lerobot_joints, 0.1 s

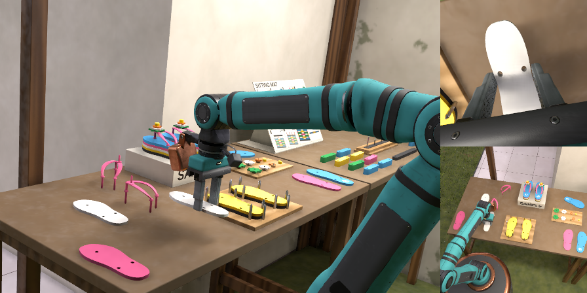R joints -12 -28 131 1 76 -7, 360 65 79, 0 1 -100, -32 95 1, 46. Camera -636 732 526, 80 -55 -25, -54 -83 11
{"j1.pos": -11.6, "j2.pos": -27.9, "j3.pos": 131.4, "j4.pos": 0.8, "j5.pos": 76.3, "j6.pos": -7.2, "grip.pos": 42}

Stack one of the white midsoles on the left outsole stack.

{"j1.pos": -1.1, "j2.pos": -26.2, "j3.pos": 129.7, "j4.pos": -0.3, "j5.pos": 76.2, "j6.pos": -17.6, "grip.pos": 39}
